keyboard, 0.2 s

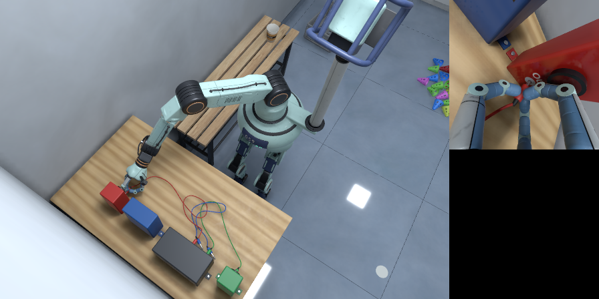R -424 1504 567, -49 64 -60, -87 -41 28, 8, tips 0 -14 133, 6 3 128, -12 8 133. Base. Camera 1551, 1 89 46, 100 -2 0

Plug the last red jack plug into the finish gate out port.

> a2 s4 k3 j2 x8 thumb 1 0 0 index -1 0 0 middle 1 -1 -1
